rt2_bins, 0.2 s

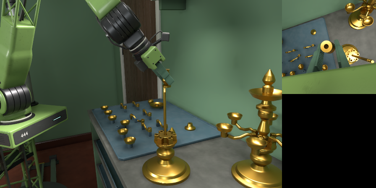R 833 -8 1020, 47 41 -78, 66 -75 0, 30. Base. Camera 1014 -697 1170, -37 89 -25, 93 37 -5

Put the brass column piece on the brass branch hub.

0 135 97 145 127 128 113 215 128 128 128
